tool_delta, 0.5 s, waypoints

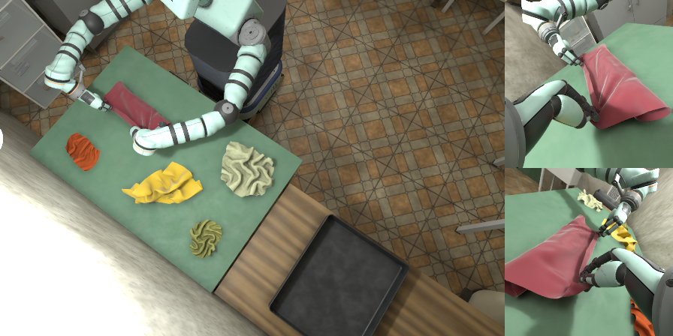R -585 1205 558, 15 98 15, 71 0 -70, 0, tips 16 42 104, 19 49 105, 4 30 101. L -424 1204 437, 9 98 18, 89 0 -45, 0, tips 8 -40 101, 16 -26 98, 3 -45 108. Base. Camera 1245, -1 97 25, 100 1 0

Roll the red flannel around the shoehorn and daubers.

R493500508500500500501t502530481i497477489m501496497 L497501509t508478488i499507494m501518490
